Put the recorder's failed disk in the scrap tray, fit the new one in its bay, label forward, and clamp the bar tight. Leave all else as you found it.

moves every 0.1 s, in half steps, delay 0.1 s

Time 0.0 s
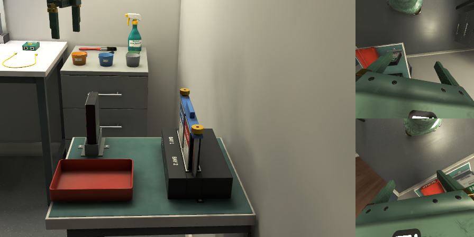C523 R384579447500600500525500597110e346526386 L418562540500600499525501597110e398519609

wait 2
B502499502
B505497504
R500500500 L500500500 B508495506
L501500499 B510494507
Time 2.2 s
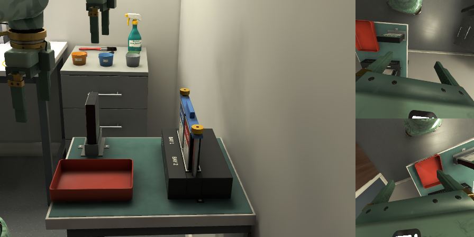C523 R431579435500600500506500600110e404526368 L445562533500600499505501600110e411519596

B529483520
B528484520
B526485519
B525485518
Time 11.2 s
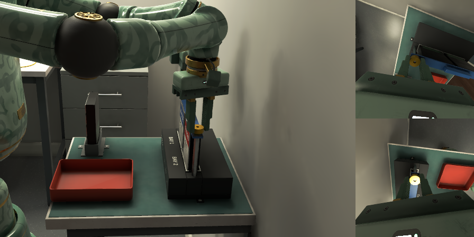C523 R514591445501600500415501448026e467535390 L507592508500600499530499405025e448551548

R496504502500378503500 L502500504501378499500
R494504500499378501500 L502500504503376500500
R494504500499378501500 L500500506503378500500
R493504499497378503500 L500500506504378498500
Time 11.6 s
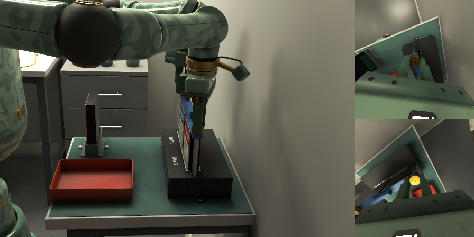C523 R514591446501600501488501401026e468530390 L507592508500600499594500465025e449547550

R493504499497378503500 L500500506504378498500
R494504497497378503500 L500500506501378499500
R494504497496378502500 L500500506501378499500
R496504496497378500500 L500500506501378499500
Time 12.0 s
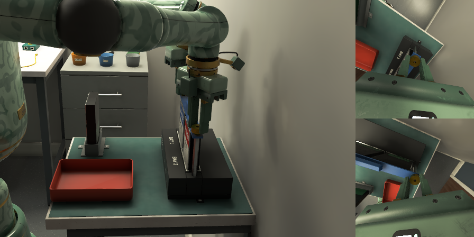C523 R514591446500600501570500429026e468527391 L507592508500600499586501551025e450542552

R496504496499378501500 L500500506504376498500
R497504494499378501500e500494500 L500500506504378498500
R497504494497378500500 L500500506503378497500
R497504494497378500500 L500500506503378497500
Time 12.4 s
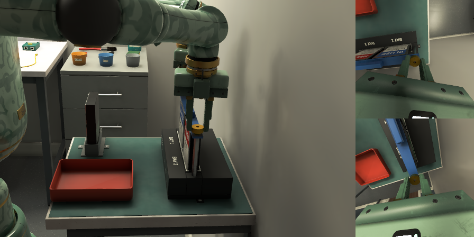C523 R514590446500600501599500511026e468524391 L507592508500600499514501599025e450538553

R497504494497378500500 L500500506501378499500
R500504494497378500500 L500498506503378500500
R500504494499384501500 L500498506503384500500
R500504494497418500500 L500498506503416500500
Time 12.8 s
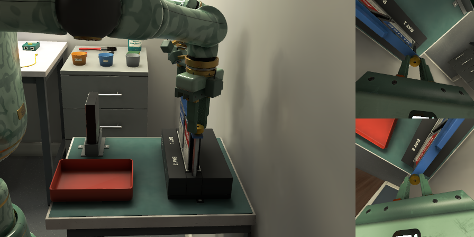C523 R514590446500600501554499584026e468521392 L507592508500600499431501573025e451533553

R500504494497462500510 L500498506503460500510
R501504496497530500500 L500498506503530500500
R501504496497588500500 L502500504503590500500
R499498501499616499500 L502500504501618501500
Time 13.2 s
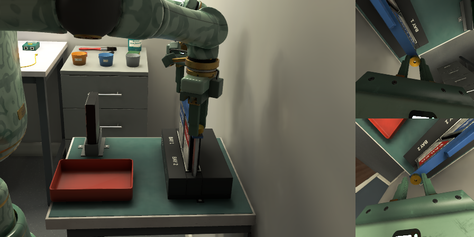C523 R514591445500600500548500588036e468521392 L507592508500600499425501567025e451532554

R499498501500622500500 L502500504501624501500
R499498501501622499500 L500500506503624500500
R499500501499622499500e500520497 L499500501501624501500
R499500501499622499500 L499498499501624501500
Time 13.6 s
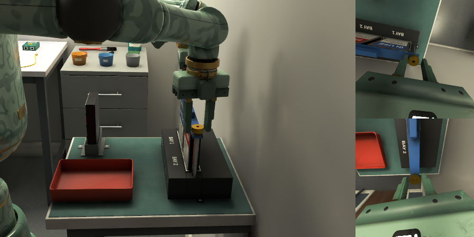C523 R514591446500600500598500518036e468523392 L507592509500600500505500600035e450536553

R500500500501622499500 L497498497500624503500
R499498499501622499500 L499500499500622503500
R497498500500622500500 L500500500500622500500
R499500501499622499500 L499500501500622500500
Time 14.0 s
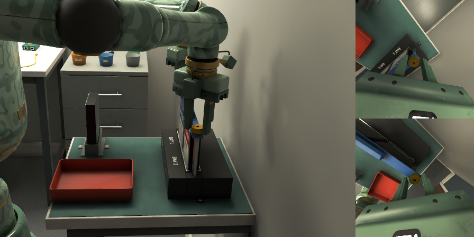C523 R514591446500600500575500434036e468526391 L507592508500600500582500557035e450540552

R500500500499622499500 L497500500499622501500
R499500499500622500500 L499500499499622501500
R499498499501622499500 L499500499501622501500e497526489
R500498500500622497500 L499498499500622500500
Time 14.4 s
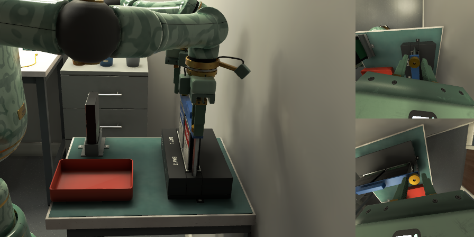C523 R514591446500600500495500400036e468529391 L507592509500600499596500471035e449545551

R499500501499622499500 L499500499499620501500
R499500501500622500500 L499500501499622501500
R499500499500622500500 L497500500500622500500
R499498499500622500500 L499498499500622500500
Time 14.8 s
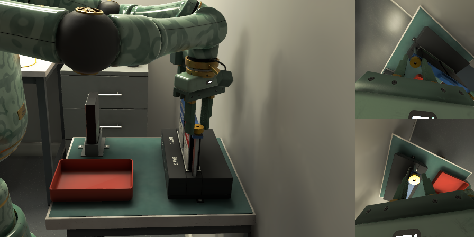C523 R514591446500600500419500442036e468533390 L507592509500600499538500407035e449549549

R499498501500622500500 L500498497500622500500
R499498501499622499500e496528504 L500500500499622501500
R500500500499622499500 L497500500500622503500
R500500500501622499500 L499500499500622500500
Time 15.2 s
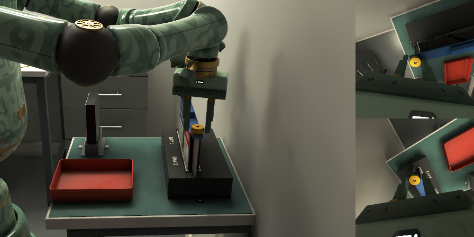C523 R514591446500600500404500527036e467538391 L507592509500600500451499413035e448553547

R497500500501614499500 L499500499500616500500e495520485
R497500500500582500500 L500500500500584500500
R499498501500538500464 L499498499499540501465
R500498500500470500500 L499498501500470500500
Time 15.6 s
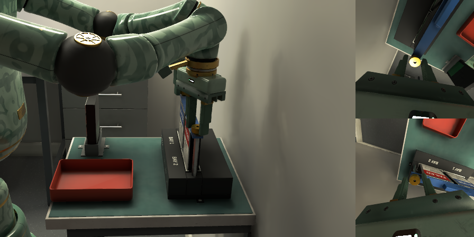C523 R514591446500600500444500583036e466542392 L507592508500600500406500466033e447556544

R500500500500412500500 L499498501501410499500
R497500500500382500500 L499498501501382499500
R497500500499378501500 L500498503501376499500
R497500500499378501500 L500498503501378499500
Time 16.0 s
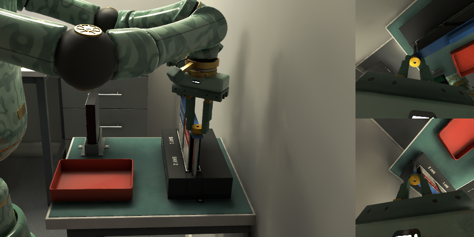C523 R514591446500600500406500534026e467539391 L507592508500600500444500417026e448554546

R497500500499378501500 L500498503501378499500
R497500500499378501500 L500498503503378497500e503486508
R497500500499378501500 L502498504503376497500
R497500500499378501500 L502498504503378497500
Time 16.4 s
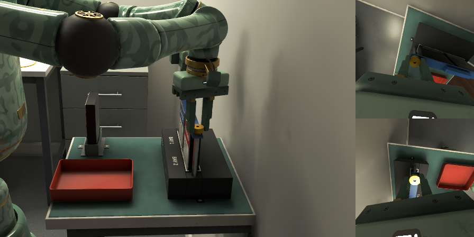C523 R514591446500600500415501448026e467534390 L507592508500600499530499405025e448550549

R496500499499378501500 L502498504503378500500
R496500499499378501500 L502498504503378500500
R496500499499378501500 L500498506504376498500
R496500499499378501500 L500498506504376498500
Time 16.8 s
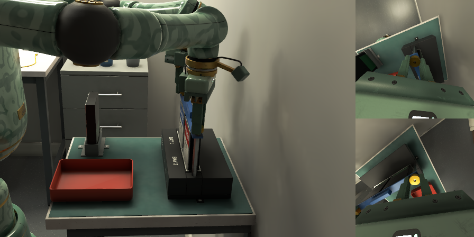C523 R514591446501600501488501401026e468530390 L507592508500600499593500464025e449547550

R496500499499378501500 L500498506501378499500
R496500499499380501500 L500498506501378499500
R497500497497380500500e500490500 L500498506501378499500
R496500496497378500500 L500498506503378497500
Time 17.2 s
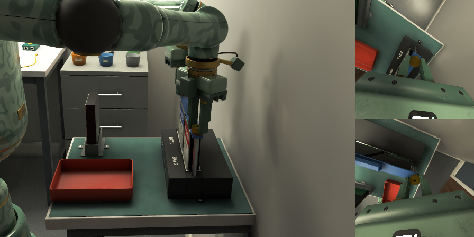C523 R514591446501600501570500428026e468526391 L507592508500600499586501551025e450542552

R496500496497378500500 L500498506503378497500
R496500496497378500500 L500496506501376499500
R497500497497378500500 L500496506501376499500
R498500496497378500500 L500496506503378497500
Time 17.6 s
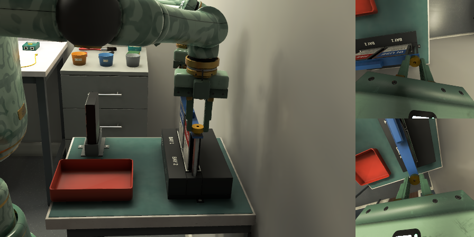C523 R514591446500600501599500510026e468524391 L507592508500600499513501599025e450538553

R498500496497378500500 L500496506504378498500
R498500496497378500500 L500496506503378500500
R498500496497384500500 L500496506503384500500
R498500496497416500500 L500496506501416499500
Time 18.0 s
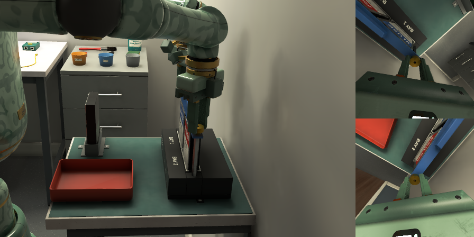C523 R514591446500600501554499584026e468521392 L507592508500600499431501573025e451533553

R498500496497452500500 L500496506503452500500
R498500496497480500500 L500496506503478500500
hold
hold
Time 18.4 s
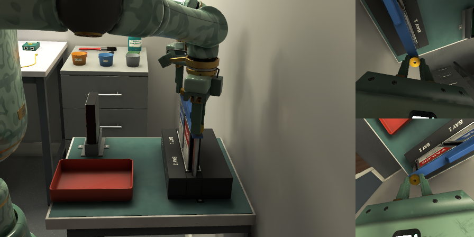C523 R514591446500600501524499597026e468520392 L507592508500600499412500547025e451531554

R498500496497552500510 L500496506503550500510
R498500496497602500500 L500496506503600500500
R500500500499622499500 L500500500501622501500
R500500500499622499500e500518497 L499500499501622501500
